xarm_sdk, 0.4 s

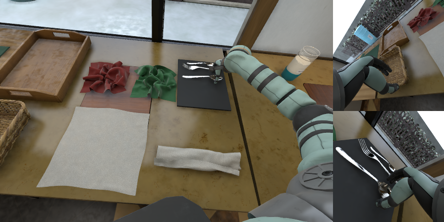R 580 -490 27, 0 0 -100, 90 -44 0, 58, tips 12 4 104, 18 74 105, 3 75 105. L 419 348 182, 0 0 -100, -100 -1 0, 34, tips 13 -16 104, 18 -63 105, 3 -62 105. Base. Head -23 46. Camera 162 -32 550, 49 -27 -83, -38 -92 7
right.set_servo_cartesian([579.6, -490.2, 27.1, 180.0, -0.1, 64.0])
right.set_gripper_position(612)
right.move_thumb(12.4, 3.9, 104.3)
right.move_index(17.8, 74.2, 105.3)
right.move_middle(3.4, 74.9, 104.8)
left.set_servo_cartesian([418.8, 348.5, 182.4, 179.9, 0.1, -89.4])
left.set_gripper_position(359)
left.move_thumb(12.9, -16.0, 104.0)
left.move_index(17.9, -62.8, 105.4)
left.move_middle(3.4, -62.4, 105.2)
base.move(0.0, 0.0, 0.0)
head.move(-22.8, 45.8)

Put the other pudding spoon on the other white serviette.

right.set_servo_cartesian([579.5, -490.3, 24.4, 179.9, -0.1, 64.0])
right.set_gripper_position(539)
right.move_thumb(12.4, 9.9, 104.3)
right.move_index(17.8, 69.2, 105.3)
right.move_middle(3.4, 69.9, 104.8)
left.set_servo_cartesian([418.9, 348.6, 182.3, 179.9, 0.1, -89.4])
left.set_gripper_position(358)
left.move_thumb(13.0, -16.7, 104.0)
left.move_index(17.9, -62.1, 105.3)
left.move_middle(3.5, -62.1, 105.1)
base.move(0.1, 0.1, 0.0)
